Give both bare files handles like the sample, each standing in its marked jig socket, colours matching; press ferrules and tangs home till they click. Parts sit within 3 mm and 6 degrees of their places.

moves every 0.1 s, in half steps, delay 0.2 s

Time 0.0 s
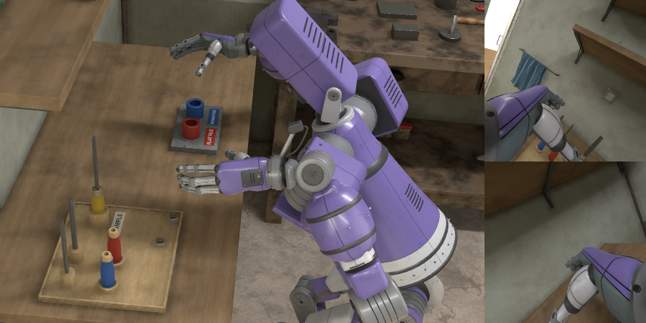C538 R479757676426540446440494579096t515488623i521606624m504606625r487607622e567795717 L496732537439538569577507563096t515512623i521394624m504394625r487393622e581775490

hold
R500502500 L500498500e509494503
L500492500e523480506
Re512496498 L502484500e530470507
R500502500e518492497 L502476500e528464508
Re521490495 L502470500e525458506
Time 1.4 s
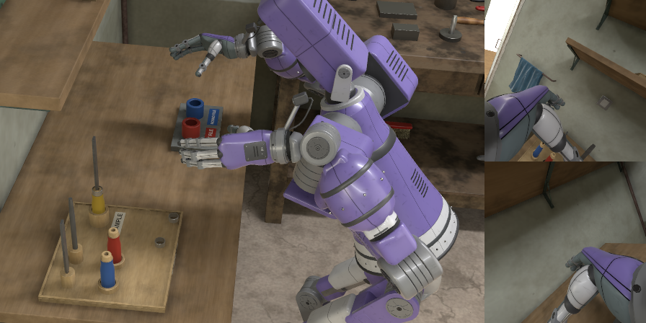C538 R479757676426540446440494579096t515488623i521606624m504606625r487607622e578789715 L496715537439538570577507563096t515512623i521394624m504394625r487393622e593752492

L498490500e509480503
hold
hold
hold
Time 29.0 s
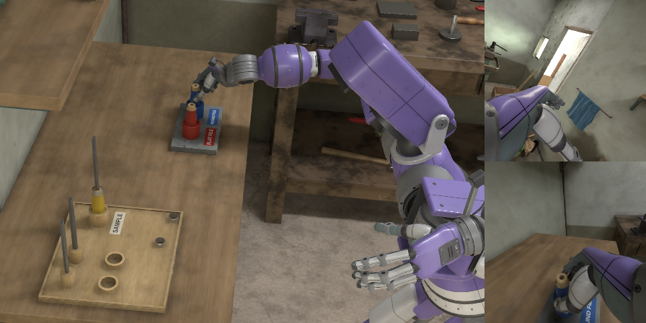C538 R486801707441581498498501600041t515519624i523575625m506575625r490541564e590756682 L563712463416538538543507590096t515512623i521394624m504394625r487393622e672745464

R523418480507480493500t500508499i500497500m500497500r500500499
R519420456510472488500t500502500i500499500m500499500r500500501
R513432431510470488500t500498500r500500501
R504450412510468488500
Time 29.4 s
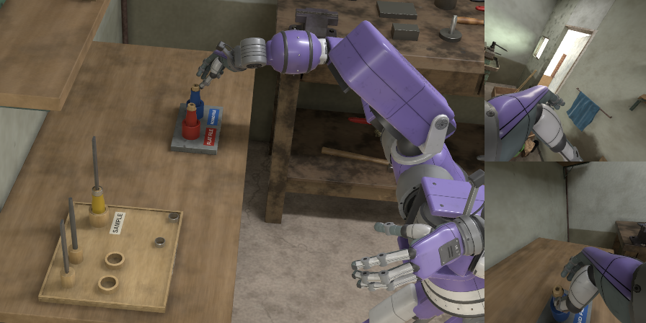C538 R490786705443582496491499600038t515521624i523573625m506574625r490540565e596749684 L563712463416538538543507590096t515512623i521394624m504394625r487393622e672745464

R496470401510468486500t500498500
R489484394510466486500
R485498395510466488500
R483508395510468488500e458528491
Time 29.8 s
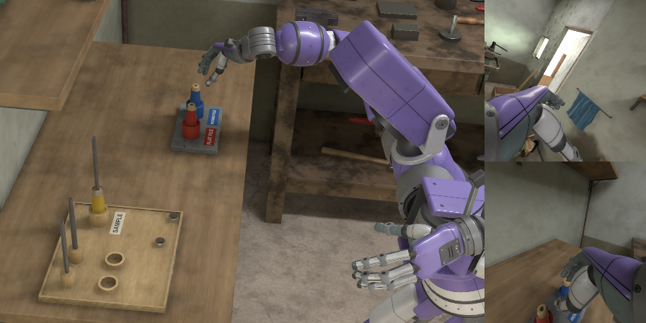C538 R492775686452587491468492594039t515520624i523573625m506574625r490540566e597747684 L563712463416538538543507590096t515512623i521394624m504394625r487393622e672745464

R481518394510468488500
R479520394510468488500
R481524396510468486500
R482526398510466486500
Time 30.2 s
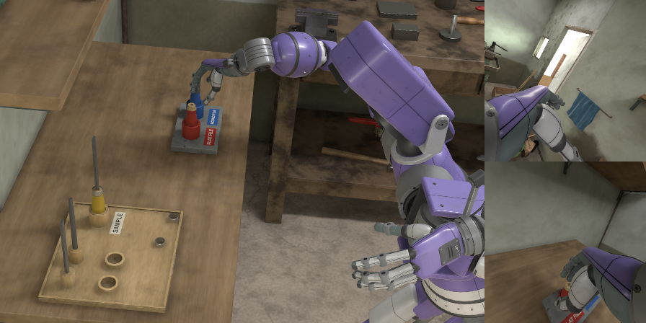C538 R489776663463592488444489582039t515520624i523573625m506574625r490540566e587753681 L563712463416538538543507590096t515512623i521394624m504394625r487393622e672745464

R480528398510468488500
R482528398510468488500
R482530398510468488500
R482534398510468488500
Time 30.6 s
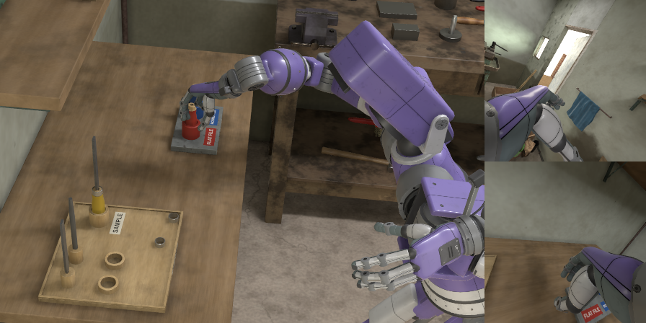C538 R485782640476596488425489565039t515520624i523573625m506574625r490540566e573761675 L563712463416538538543507590096t515512623i521394624m504394625r487393622e672745464

R482536400510468488500
R483540404510468488500
R484548403510466488500
R486554413510468488500
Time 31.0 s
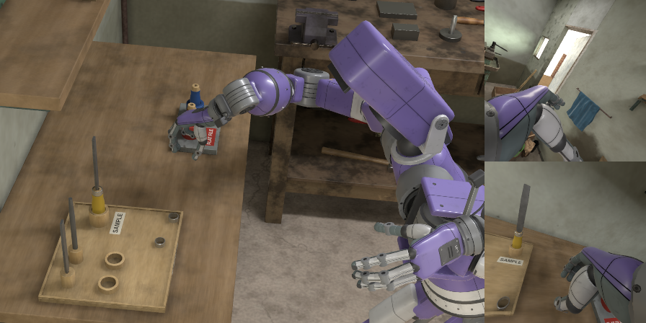C538 R482789618488599492411492544039t515520624i523573625m506574625r490540566e559766664 L563712463416538538543507590096t515512623i521394624m504394625r487393622e672745464

R489554433509474491500
R492546451507480493500
R495532470503488495500
R498518486502494498500
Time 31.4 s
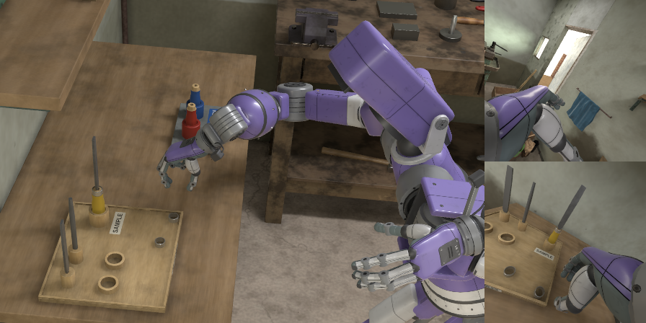C538 R479800599498600498402498522039t515520624i523573625m506574625r490540566e550770653 L563712462416538538543507590096t515512623i521394624m504394625r487393622e672745464

R499508496
hold
hold
hold
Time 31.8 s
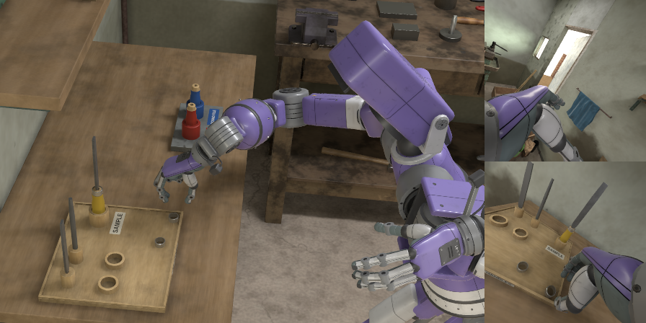C538 R479805595500600500401500516039t515520624i523573625m506574625r490540566e549772650 L563712463416538538543507590096t515512623i521394624m504394625r487393622e672745464

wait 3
R498508498
R495518497
R491532495500498500500
R489542496t500502500i500498500m500498500
R493542497t500504500i500496500m500496500
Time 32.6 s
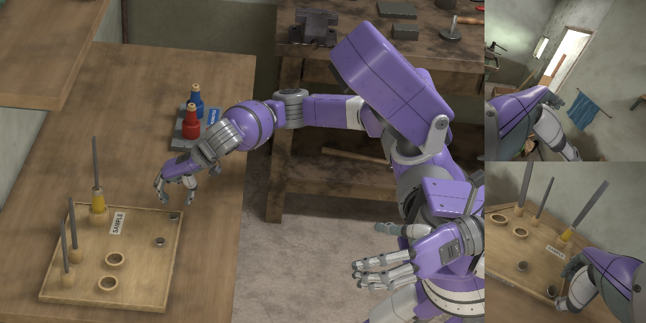C538 R478807595500600500401500516039t515520624i523573625m506574625r490540566e549773650 L563712463416538538543507590096t515512623i521394624m504394625r487393622e672745464

R498538498t500504500i500496500m500496500
R500530498t500504500i500496500m500496500
R500518500t500503500i500495500m500496500
R500508500t500503500m500496500
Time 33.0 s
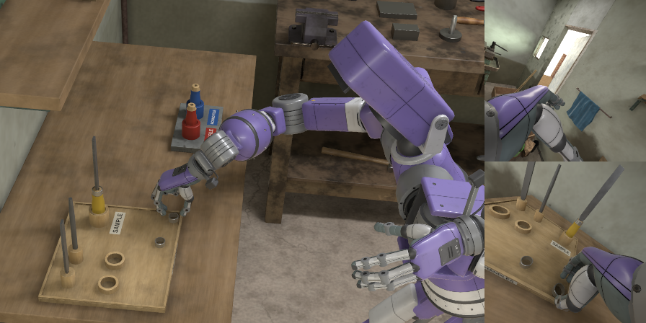C538 R477816594500600500401500515032t515523624i523570625m506571625r490540566e549776649 L563712463416538538543507590096t515512623i521394624m504394625r487393622e672745464

Rt500503500i500495500m500496500
Rt500504500i500495500m500496500
Rt500504500i500495500m500496500
Rt500499500i501500500m500496500
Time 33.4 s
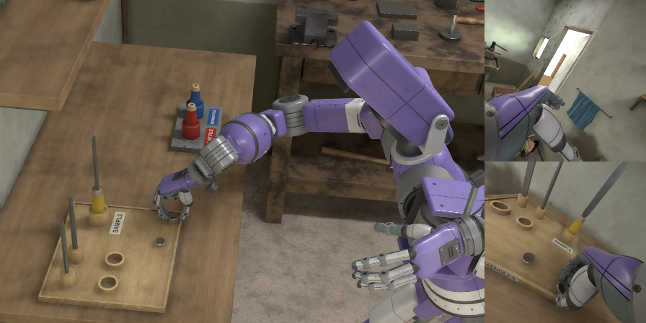C538 R477818594500600500401500515024t515526624i523565625m506566625r490540566e550777649 L563712463416538538543507590096t515512623i521394624m504394625r487393622e672745464

Ri500501500m500495500
Rt500504499i500497499m500499499
Rt501512497i499493498m500498498r500500498
Rt501518495i499491497m500495497r500500497
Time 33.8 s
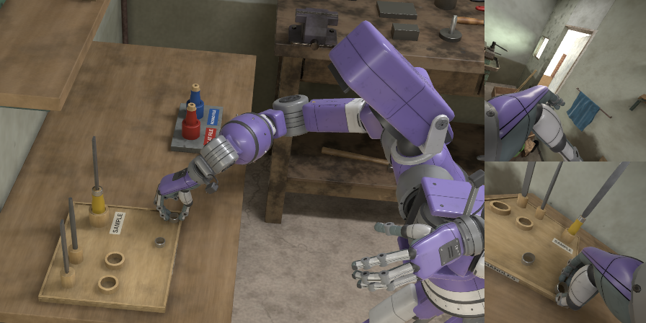C538 R477818594500600500401500515021t515526624i524563626m506562625r490540566e550777649 L563712463416538538543507590096t515512623i521394624m504394625r487393622e672745464

Rt501516496i499492498r500500497
Rr500500497
R498490500t502516496m500494498r500500497
R498476502r500500497
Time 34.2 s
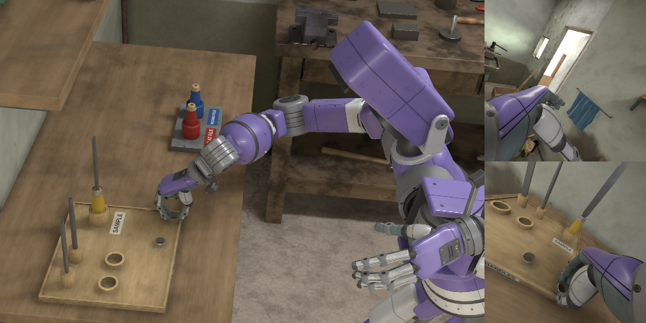C538 R477818594500600500401500515018t515528624i524561625m506562625r490540564e550777649 L563712463416538538543507590096t515512623i521394624m504394625r487393622e672745464

R500454510i498491497m499493497r500500497
R502434522r500501497
R503428546500506500500t502516495r500501497
R505430570500514500500
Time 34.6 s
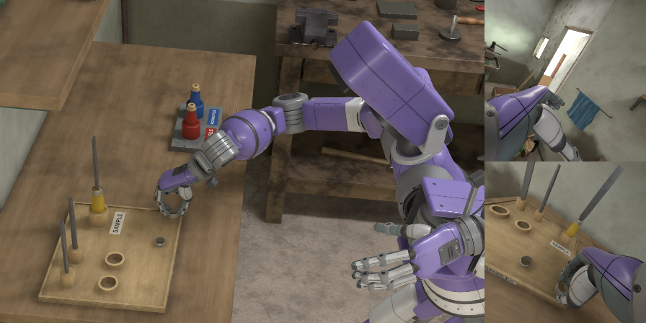C538 R476813595500600500401500515018t515529624i524562626m506562625r490540560e549775649 L563712463416538538543507590096t515512623i521394624m504394625r487393622e672745464

R508438586500518500500
R507448592500518500500r500501499
R507458596500518500500e535480541
R506460602500518500500
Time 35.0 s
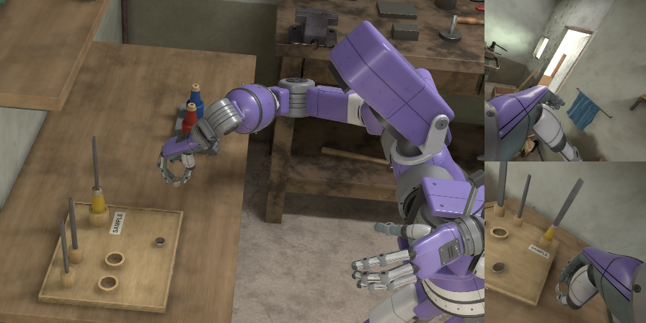C538 R478798609500600500403500524018t515529624i524561626m506562625r490541557e553767658 L563712463416538538543507590096t515512623i521394624m504394625r487393622e672745464

R507466604500518500500
R507470606500518500500
R509472606500520500500
R509474606502520500500
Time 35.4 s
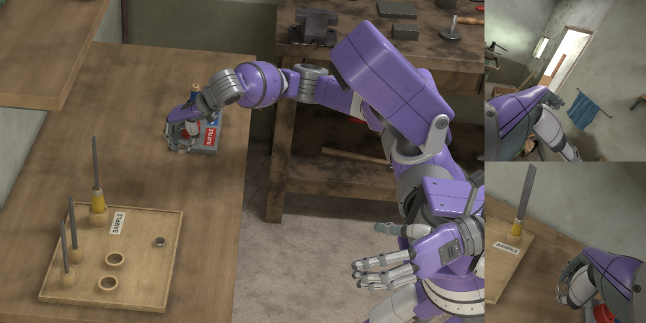C538 R479789631499600500407500536018t515529624i524561626m506562625r490542556e561762667 L563712463416538538543507590096t515512623i521394624m504394625r487393622e672745464

R509476604502518500500
R509478604500518500500
R509478606500518500500
R509480606500518500500
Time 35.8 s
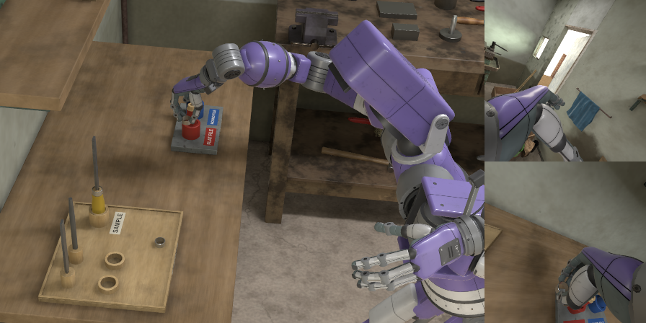C538 R481783654500600500413500549017t515529624i524561626m506562625r490542556e569757673 L563712463416538538543507590096t515512623i521394624m504394625r487393622e672745464

R509480604502518500500
R511482608502518500500
R511488608500518500500
R510498602500518500500
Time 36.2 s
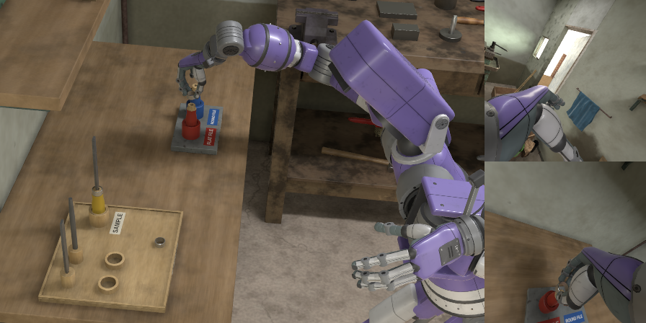C538 R483779677500600500421500561017t515529624i524561626m506562625r490542556e574754676 L563712463416538538543507590096t515512623i521394624m504394625r487393622e672745464

R509506592502516500500i498490497r500501499
R506514576502514502500
R504516550502510502500
R502514528502506500500
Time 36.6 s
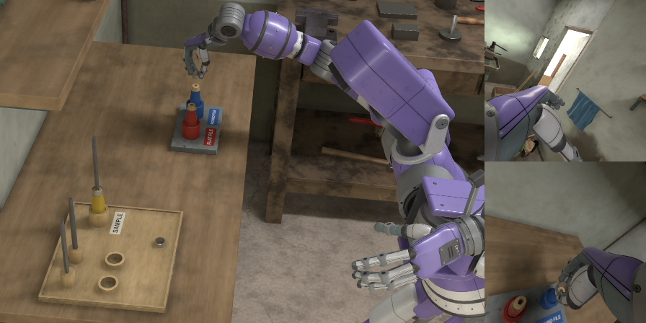C538 R486778700500600499429501571017t515529624i524561626m506562625r490543556e575752677 L563712463416538538543507590096t515512623i521394624m504394625r487393622e672745464

R502508512
hold
hold
hold
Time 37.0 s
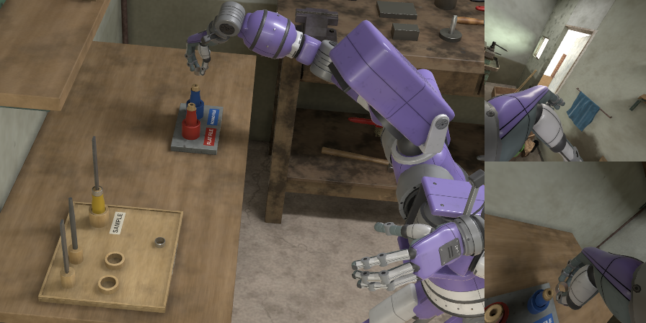C538 R486781708500600500433500574017t515529624i524561626m506562625r490543555e575752677 L563712463416538538543507590096t515512623i521394624m504394625r487393622e672745464

hold
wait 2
R498508498
R493518497498500500500
R491530495
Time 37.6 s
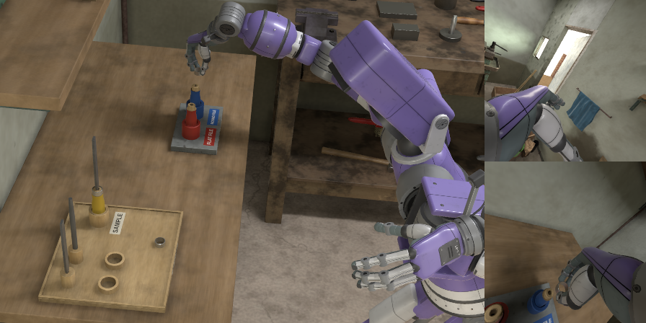C538 R486781708500600500433500574017t515529624i524561626m506562625r490543555e575752677 L563712463416538538543507590096t515512623i521394624m504394625r487393622e672745464

R491536495498498500500
R493534497498498500500i498489496m501494498
R498526498
R500520498
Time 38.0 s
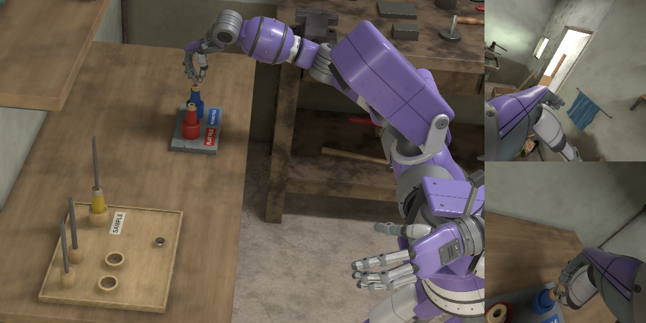C538 R485788707500600499433501574017t515529624i524561626m506562625r490543555e574754677 L563712463416538538543507590096t515512623i521394624m504394625r487393622e672745464

R500516500
R500514500
R500514500
hold
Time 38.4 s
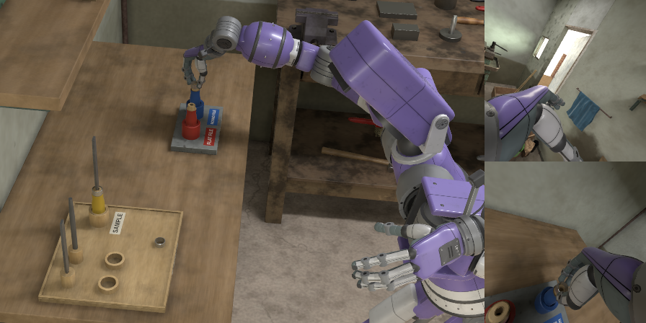C538 R484792707500600499433501574018t515529624i524561625m507562625r490543555e575755677 L563712463416538538543507590096t515512623i521394624m504394625r487393622e672745464

hold
hold
Rt502512497i498492497m499495498
Rt501504499i499497499m500498499
Rt500499500i500501500m500501500
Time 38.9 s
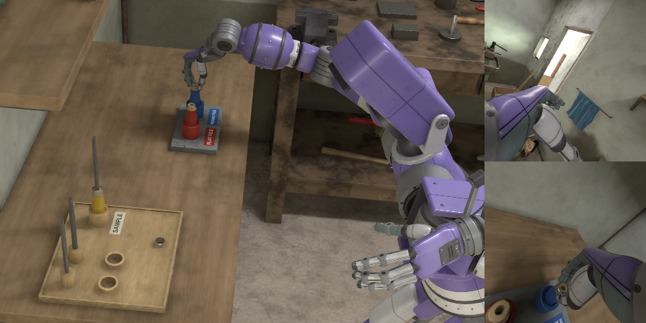C538 R484793707500600499433501574018t515529624i524561625m507562625r490543555e575756677 L563712463416538538543507590096t515512623i521394624m504394625r487393622e672745464

Rt500499500i500501500
Rt500499500i500502500m500502500
Rt500498500i500502500m500503500
Rt500496500i500504500m500504500
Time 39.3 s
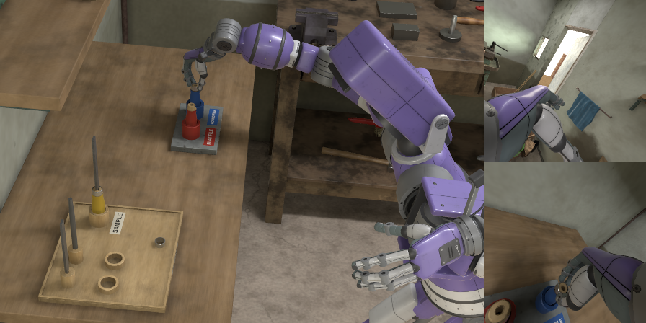C538 R484793707500600499433501574021t515527624i524562625m507563625r490543555e575756677 L563712463416538538543507590096t515512623i521394624m504394625r487393622e672745464

Rt500497500i500504500m500504500r500499501
Rt501500500i500504500r500498505
Rt500501500r500497506
Rt500501500r500498507
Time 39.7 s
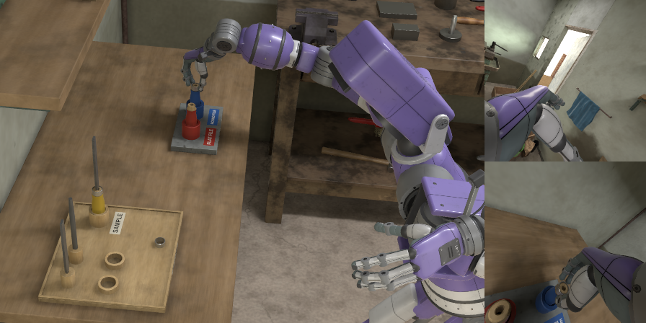C538 R484793707500600499433501574029t514523624i524567625m507568625r490543556e575756677 L563712463416538538543507590096t515512623i521394624m504394625r487393622e672745464

R502494500r500499506
R502490500502500500500t500503500i499497500m500498500
R502492500t500505500i499495500m500496500
Ri500495500r500500501
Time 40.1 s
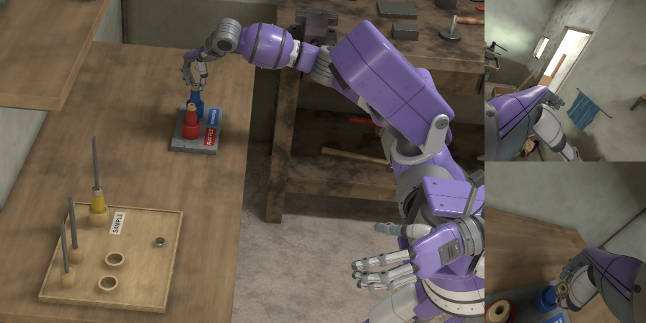C538 R485792706500600499433501574029t515525624i524568625m507568625r490540565e575756677 L563712463416538538543507590096t515512623i521394624m504394625r487393622e672745464

Rt500504500i500495500m500496500
Rt500504500i500495500m500496500
Rt500499500i500499500m500496501
Rm500498500
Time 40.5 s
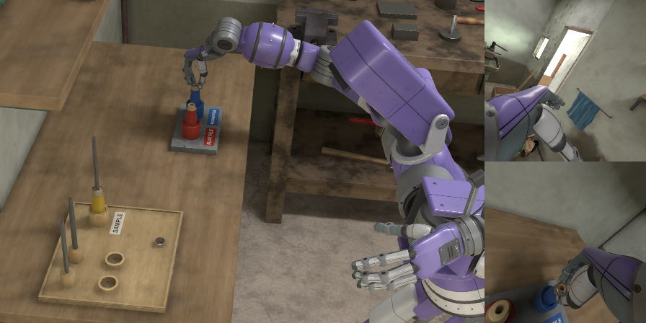C538 R485792706500600500433500574019t515529624i524563626m507564625r490540566e575755677 L563712463416538538543507590096t515512623i521394624m504394625r487393622e672745464

Rt501508498i499495499m499498499r500500499
Rt501510498i499495499r500501498
R500506500r500500497
R500512500i500496499m500498499r500500497
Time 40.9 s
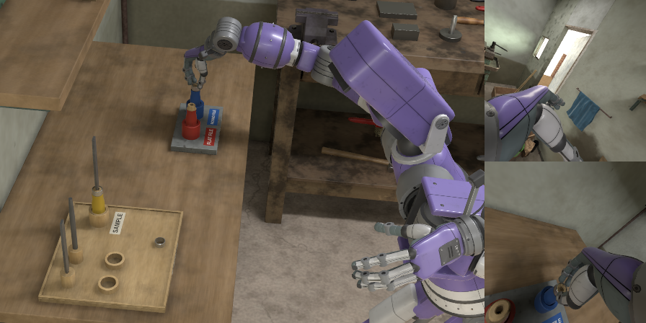C538 R485792706500600500433500574016t515530624i524561626m506562625r490540565e575755677 L563712463416538538543507590096t515512623i521394624m504394625r487393622e672745464

R500520500r500500498
R500526502t501504499i500496499
R500532502t501505499m500497499r500501499
R500536502t501506499i499495499m500496499
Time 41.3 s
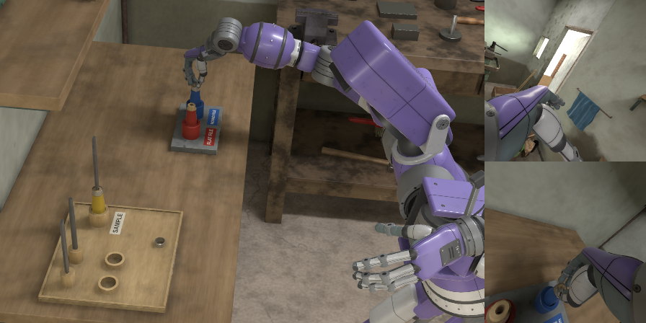C538 R485792706499600500433499574010t515535623i524559625m506561624r490540562e575756677 L564712462416538538543507590096t515512623i521394624m504394625r487393622e672745464

Rt501507498i499495498r500501499
R500534502
R500526502t501508498i499495498m500494498r500500498
R500516502t502509497i498495498m500493497
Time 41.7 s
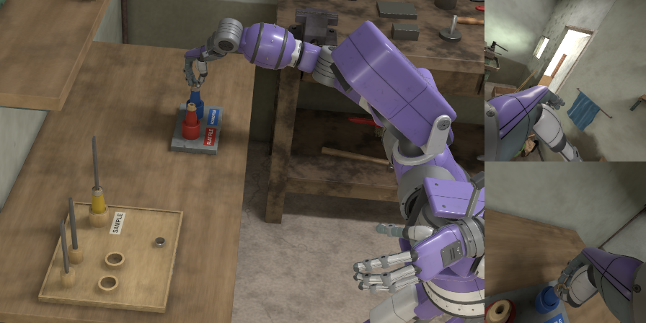C538 R485792706498600500433499574009t515536622i524557625m506562625r490542561e576756677 L564712462416538538543507590096t515512623i521394624m504394625r487393622e672745464

R500504502t502511497i498494498
R500492500
R500484500t502513496i499493498m500492497r500501499
R500480500t502512496i499494498m500493497r500501498
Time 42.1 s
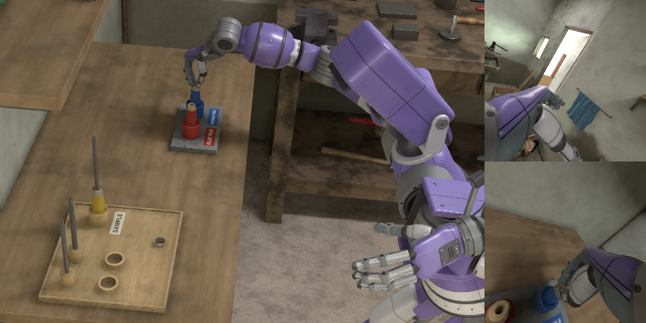C538 R485792706500600499433500574009t515536623i523557624m506562625r490541559e575756677 L563712463416538538543507590096t515512623i521394624m504394625r487393622e672745464

R500486500r500501498
Rt502513496m500492497r500501498
Rt502516494i498493497m499491496
Rt502518493i498492497m499490496r500500499
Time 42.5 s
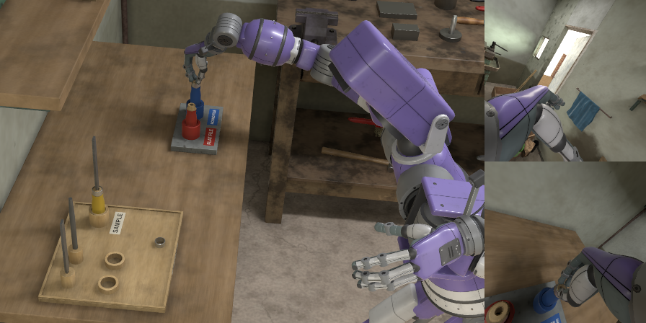C538 R485789706500600500433500574008t515536623i524557625m506561625r490543557e575755677 L563712462416538538543507590096t515512623i521394624m504394625r487393622e672745464

Rt503519492i498491496m499490495
hold
hold
R500506500
R500510500
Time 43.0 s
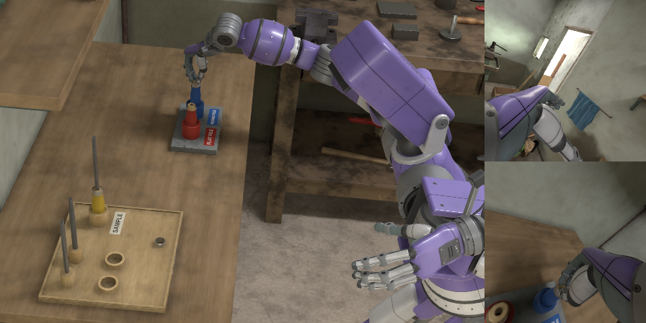C538 R485789706500600500433500574008t514536623i523557625m506561625r490543556e575755677 L563712463416538538543507590096t515512623i521394624m504394625r487393622e672745464

R500512500
R500512500i499491497
R500510500t502512495i499496498m500495497r500499502
R500506500t501498499i500506500m501503499r500498506
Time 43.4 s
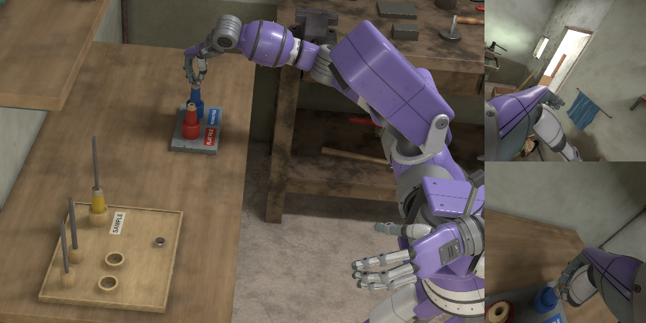C538 R485790706500600499433500574008t514536623i523557624m506561625r490543556e575755677 L563712463416538538543507590096t515512623i521394624m504394625r487393622e672745464

Rt501488501i501513500m501509500r500498508
Rt500485502i501513501m501509501r500498507
Rt500485502
R500502500r500500502
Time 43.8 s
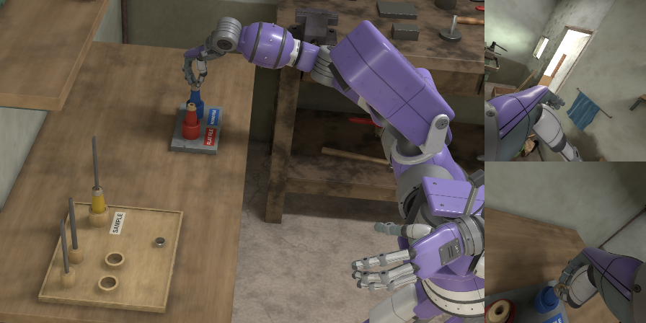C538 R485792706500600500433500574015t515534622i523562624m506565624r490541562e575755677 L563712463416538538543507590096t515512623i521394624m504394625r487393622e672745464

Rt500499500
Rt500502500
Rt500503500
hold
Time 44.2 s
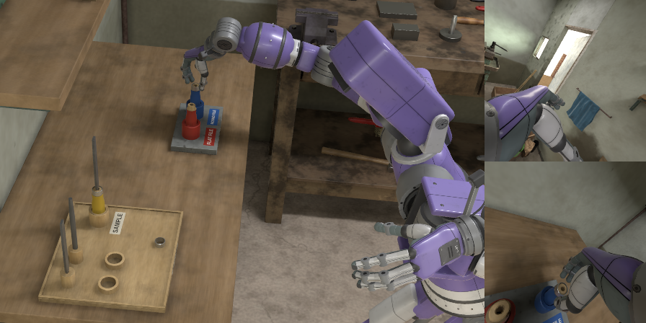C538 R485792706500600500433500574036t515520624i524571625m507571625r490540566e575756677 L563712463416538538543507590096t515512623i521394624m504394625r487393622e672745464

hold
R500490500
R500476500498500502500t500497500i500503500m500503500
R501454494493500509500
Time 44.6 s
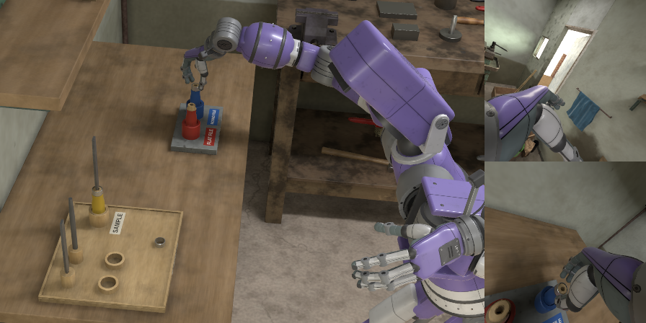C538 R485792706500600500433500574033t515523624i524571625m507571625r490540566e575755677 L563712463416538538543507590096t515512623i521394624m504394625r487393622e672745464

R501436484486500514500
R500430460481500521500
R494434434477498524500
R493452416476498524500
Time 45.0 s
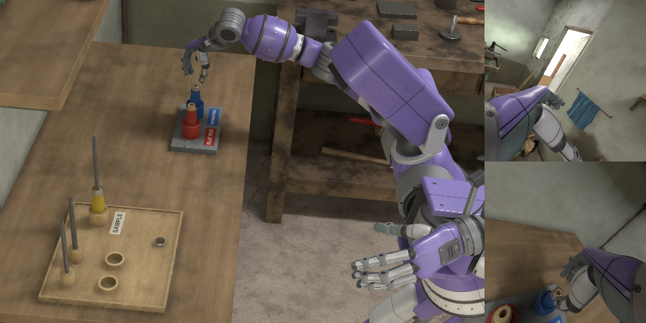C538 R485783705494600494433500574039t515520624i524574625m507574625r490540566e577753678 L563712463416538538543507590096t515512623i521394624m504394625r487393622e672745464

R493472404477496524500
R492490398479496522500
R492502398479494520500
R491510396482492517500
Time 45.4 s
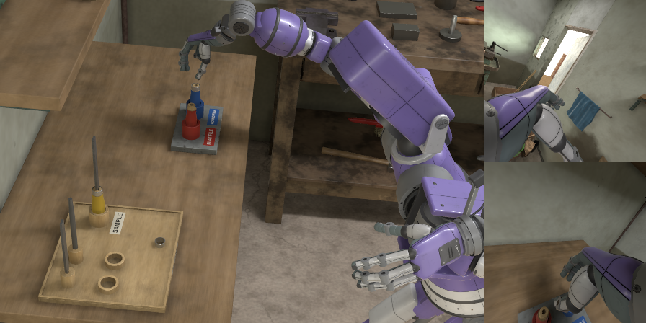C538 R482772687476595478431499573039t515520624i524574625m507574625r490540566e583751680 L563712463416538538543507590096t515512623i521394624m504394625r487393622e672745464

R492516398486490512500
R489522396487488510500
R489524396489488508500
R490524398493486505500
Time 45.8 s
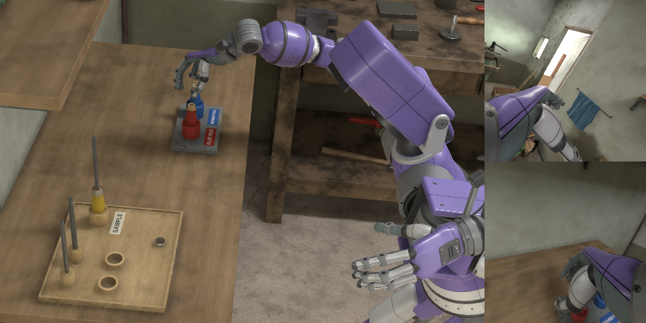C538 R480773663466587465428500569039t515520624i524574625m507574625r490540566e585753681 L563712463416538538543507590096t515512623i521394624m504394625r487393622e672745464

R489524396498482502500
R489526396502480498500
R488526399505480495500
R487526397509478494500
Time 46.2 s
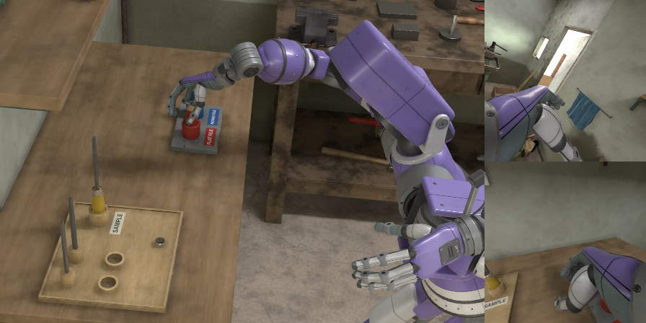C538 R478778640467584457421500561039t515520624i524574625m507574625r490540566e580758678 L563712463416538538543507590096t515512623i521394624m504394625r487393622e672745464

R487526397513476494500
R488526399517474491500
R488526399521472491500
R488528403523472490500
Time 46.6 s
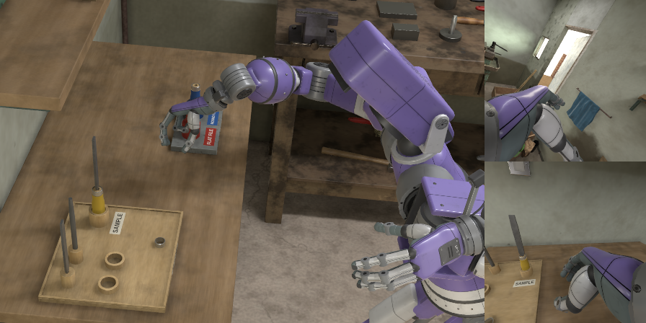C538 R476784618477588458412500547039t515520624i524574625m507574625r490540566e567765670 L563712463416538538543507590096t515512623i521394624m504394625r487393622e672745464

R490528411523474492500
R493530416523476494500
R492532422524476496500
R492538426526474496500
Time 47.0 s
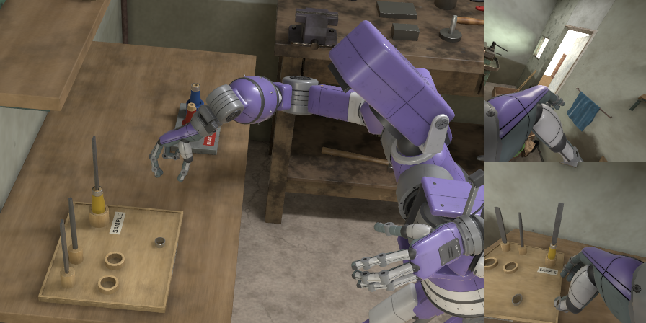C538 R474790597492595471404500527039t515520624i524574625m507574625r490540566e552768657 L563712463416538538543507590096t515512623i521394624m504394625r487393622e672745464

R493540432526476496500
R493540442524478498500
R495538456518482499500
R498528472512488500500
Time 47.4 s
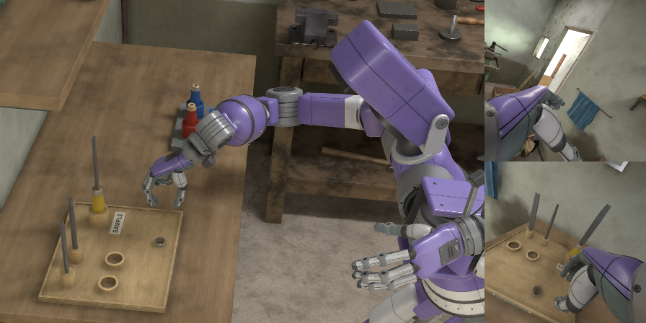C538 R472799581499599489400500509039t515520624i524574625m507574625r490540566e542768643 L563712463416538538543507590096t515512623i521394624m504394625r487393622e672745464

R500518486508492501500
R499508494
R500502498
hold
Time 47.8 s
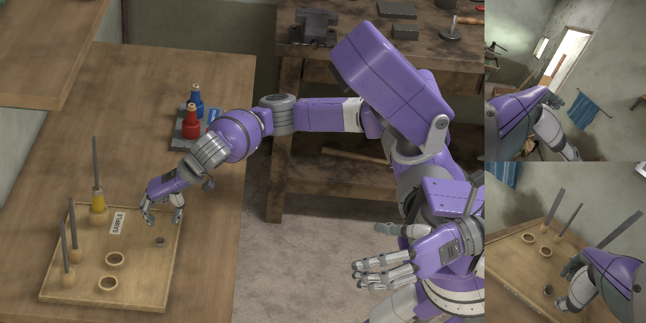C538 R472805575500600500400500499039t515520624i524574625m507574625r490540566e539769637 L563712463416538538543507590096t515512623i521394624m504394625r487393622e672745464

hold
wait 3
R497508496
R495518495
R494532491
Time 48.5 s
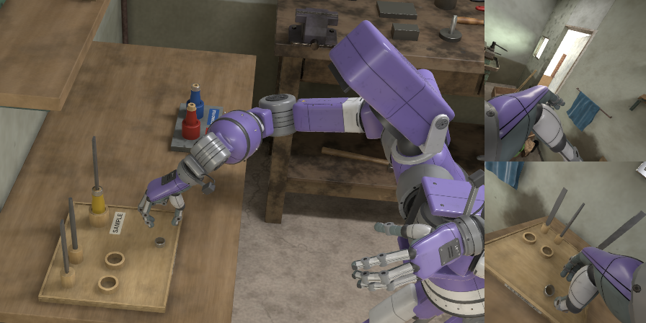C538 R472805574500600500400500498039t515520624i524574625m507574625r490540566e539769637 L563712463416538538543507590096t515512623i521394624m504394625r487393622e672745464

R492542489t500504500i499497500m500497500
R494544491t500503500i499499500m500499500
R497538496t500508499i499497500m500497499r500500498
R498528500t500504500i500496500m500495500r500501500
